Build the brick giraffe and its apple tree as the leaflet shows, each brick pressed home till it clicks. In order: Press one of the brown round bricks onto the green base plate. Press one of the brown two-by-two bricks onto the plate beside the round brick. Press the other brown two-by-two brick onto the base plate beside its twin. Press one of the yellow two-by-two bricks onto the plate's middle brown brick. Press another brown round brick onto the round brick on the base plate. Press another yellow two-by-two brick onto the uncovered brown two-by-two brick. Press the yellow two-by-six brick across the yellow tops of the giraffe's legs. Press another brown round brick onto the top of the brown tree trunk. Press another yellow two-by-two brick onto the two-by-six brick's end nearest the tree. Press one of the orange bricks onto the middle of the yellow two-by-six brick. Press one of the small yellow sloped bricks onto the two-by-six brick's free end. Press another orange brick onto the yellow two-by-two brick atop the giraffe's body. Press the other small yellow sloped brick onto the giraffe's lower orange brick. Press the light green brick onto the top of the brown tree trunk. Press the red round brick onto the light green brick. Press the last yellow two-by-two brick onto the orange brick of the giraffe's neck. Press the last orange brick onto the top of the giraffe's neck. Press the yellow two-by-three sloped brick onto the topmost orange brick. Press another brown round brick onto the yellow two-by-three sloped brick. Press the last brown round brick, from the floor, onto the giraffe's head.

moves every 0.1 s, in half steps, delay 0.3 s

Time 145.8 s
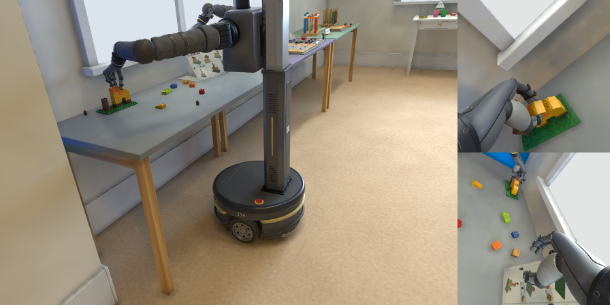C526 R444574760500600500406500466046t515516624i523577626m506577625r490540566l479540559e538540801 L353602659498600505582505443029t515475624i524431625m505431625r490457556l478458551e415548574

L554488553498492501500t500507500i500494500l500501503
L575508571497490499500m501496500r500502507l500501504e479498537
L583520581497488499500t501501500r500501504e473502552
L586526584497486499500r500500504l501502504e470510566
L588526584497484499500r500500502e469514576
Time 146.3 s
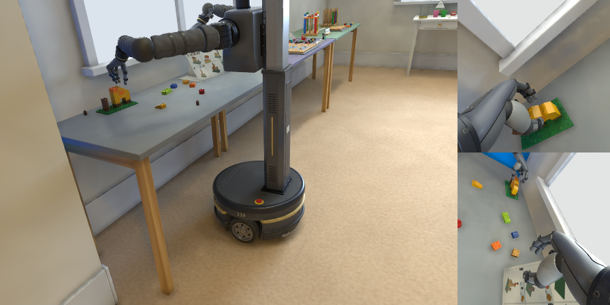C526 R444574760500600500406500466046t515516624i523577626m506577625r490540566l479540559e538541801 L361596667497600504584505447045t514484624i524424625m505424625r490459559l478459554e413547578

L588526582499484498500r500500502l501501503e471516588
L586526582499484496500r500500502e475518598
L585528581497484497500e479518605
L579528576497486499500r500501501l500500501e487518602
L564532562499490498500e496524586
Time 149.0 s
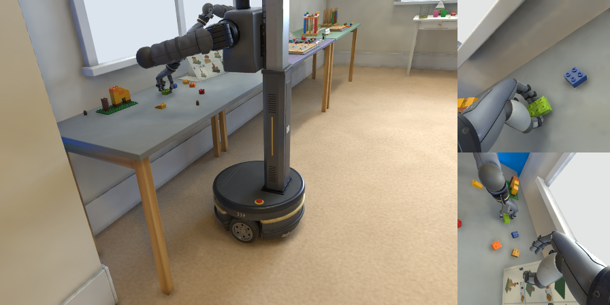C526 R444574761500600500406500466046t515516624i523577626m506577625r490540566l479540559e538541801 L403623706500600500595500468030t515478624i524433626m506433626r490460566l479461560e405562621

L496460489502496499500t503468489i498516495m499514494r500500497l501500497e495474493
L486452460503486497500t503469489r500500497
L475454428503476497500r500500497l500500498
L467468404505468496500i498517495r500500497l500500498
L461480389505464496500e510488401
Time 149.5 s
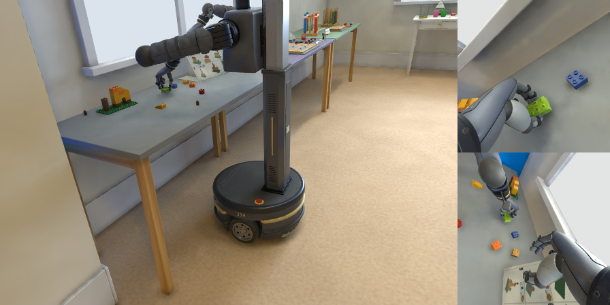C526 R444574761500600500406500466046t515516624i523577626m506577625r490540566l479540559e538541801 L402617705500600501596500471026t515475624i524435625m506434624r490460562l479461556e404558617

L461486382506460494500r500499497l500499498e518484399
L462486384507458495500
L462486384507456495500
L460488385507454495500t504469489r499499499l500499499
L457486383508452497500e541482412
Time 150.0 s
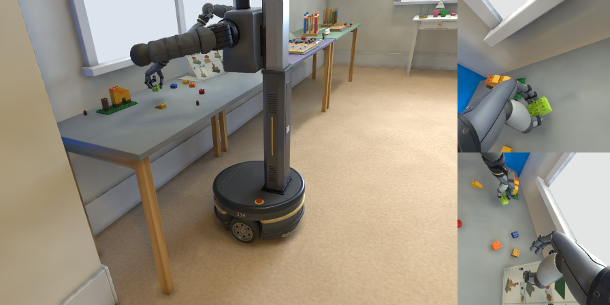C526 R444574760500600500406500466046t515516624i523577626m506577625r490540566l479540559e538541801 L393610677503600507600497503026t515475624i524435626m506434625r491460558l479460553e408555591

L454486387509452497500
L442484395508454499500r500499499l500499499
L428484409508454499500
L409484434509456501500
L394484463507458502500
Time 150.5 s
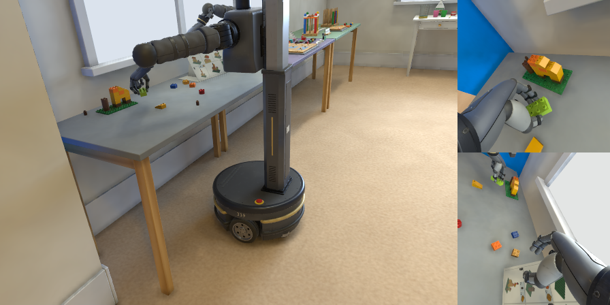C526 R444574760500600500406500466046t515516624i523577626m506577625r490540566l479540559e538541801 L381606646501599517589491545026t515475624i524435626m506434625r490459557l478459552e419551568

L391484496507464502500e465498550
L395486515505468502500e458496563
L410492523503476503500e460496567
L429498520503482503500e468504560
L456506513501490504500
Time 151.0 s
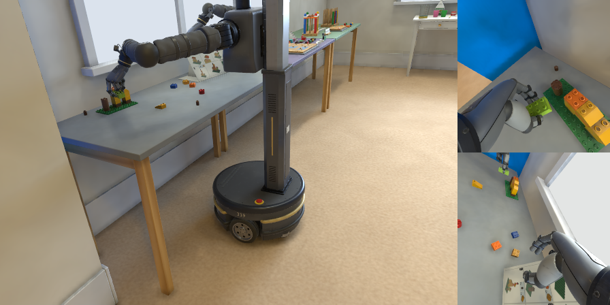C526 R444574760500600500406500466046t515516624i523577626m506577625r490540566l479540559e538540801 L354602634493597523565487574026t515475624i524435626m506434625r490458556l478458551e415551575

L481518507501496502500
L492514503
hold
hold
hold
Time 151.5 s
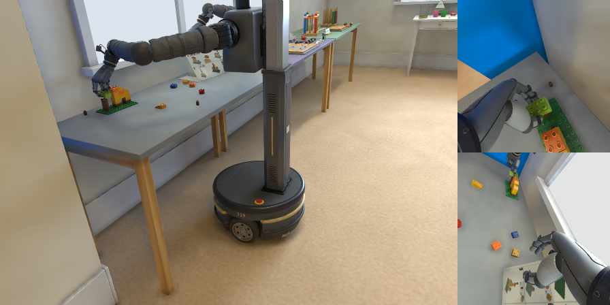C526 R444574760500600500406500466046t515516624i523577626m506577625r490540566l479540559e538540801 L341603638489596524556486582026t515475624i524435626m506434625r490458556l478458551e411552583

hold
hold
L499504498498492501500t505469489i497517494r500499500
L497508497498488501500
L497510499498492501500
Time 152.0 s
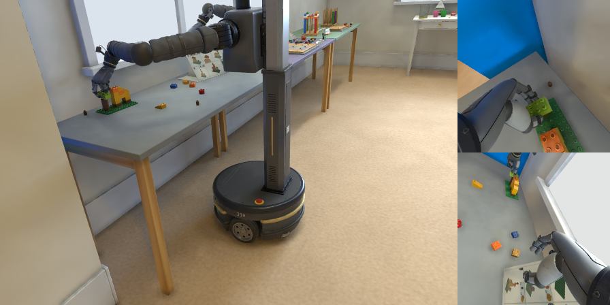C526 R444574760500600500406500466046t515516624i523577626m506577625r490540566l479540559e538540801 L340604638489596524556486581026t515475624i524435626m506434625r490458556l478458551e411552583

L500508500
L503504503
L505500507
L499498509
L493500509497500499500
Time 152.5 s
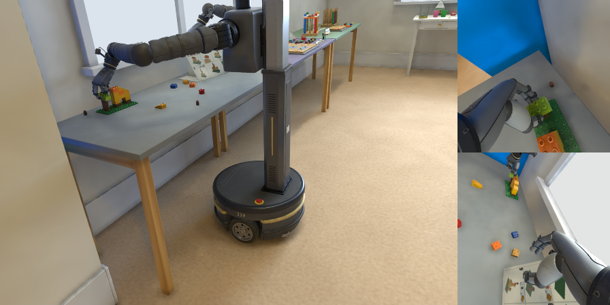C526 R444574760500600500406500466046t515516624i523577626m506577625r490540566l479540559e538540801 L340606638487597522552487585026t516475624i524435626m506434624r490457556l478458551e410553585

L493502509487500494500
L495506510475500488500
L497522510469500485500
L496534508469500485500
L499532503480500490500
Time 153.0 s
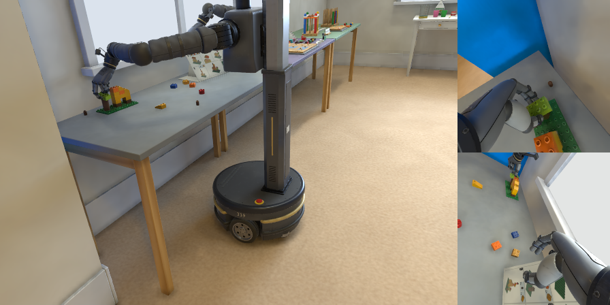C526 R444574760500600500406500466046t515516624i523577626m506577625r490540566l479540559e538540801 L339606640493599510551495586025t516475624i524435626m506435624r490457556l478458551e407553592

Lt503468488i497516494
hold
hold
L500512500499500498500t503476493i499512497m500510497
L500500500500500500500t501492498i500504499m500504499
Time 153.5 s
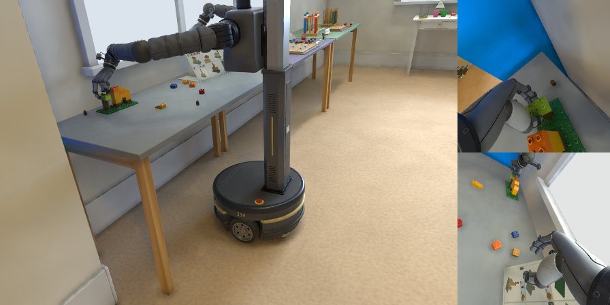C526 R444574761500600500406500466046t515516624i523577626m506577625r490540566l479540559e538540801 L339607640497600499551502586025t514475624i523435625m506434624r490457556l478458551e405553601

L500498500t500501500i500499500m500500499
L500494500t500502500i500498500m500499500
L500476500t500503500i500497500m500497500e499482498
L503454497t500503500i500496500m500496500
L517438471t501507500i500491500m500491500r500502504l500502504
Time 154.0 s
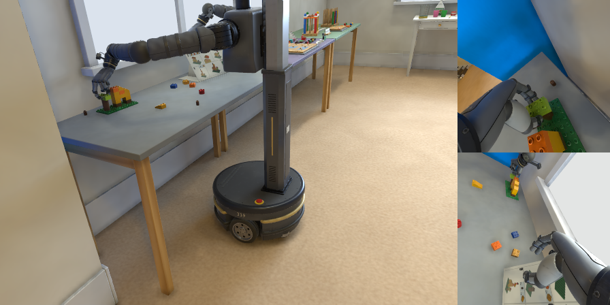C526 R444574760500600500406500466046t515516624i523577626m506577625r490540566l479540559e538541801 L339607640498600499551502586030t514478624i523433625m506432624r490457556l478458551e405553601

L538434451t501505501i500492500r500501504l500501503
L567452475500510500500r500502507l501502506
L591480519500520500500l500500503
L594506563499530498500r500501505l500500503e504502488
L586524589499536498500r500500502l500500502e493494517
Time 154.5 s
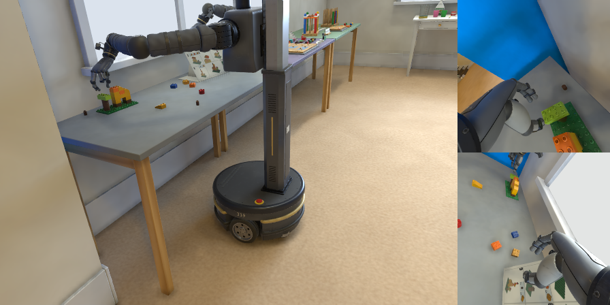C526 R444574760500600500406500466046t515516624i523577626m506577625r490540566l479540559e538540801 L347593634497600499553502585046t515484624i523424625m506423625r490459561l478460555e408547590

L581536599499540498500r500500502e488490532
L578538598499542498500e487498541
L580536595501546497500l500501501
L585532591501548497500
L593528584499550498500
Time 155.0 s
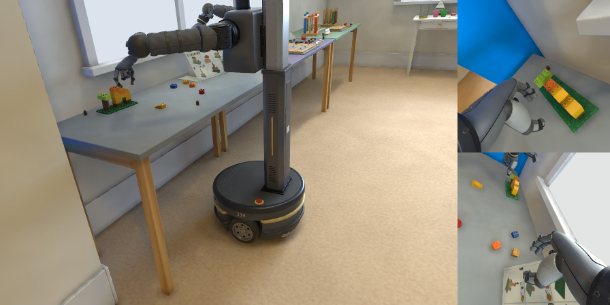C526 R444574761500600500406500466046t515516624i523577626m506577625r490540566l479540559e538541801 L370598656497600499578503562046t515484625i523423625m506423625r490460566l478460558e406546593

L599524578499550498500l501500501e492512543
L606520569501550497500e493508541
L613514558501550497500e495504546
L619510545499550498500
L621504538499548498500
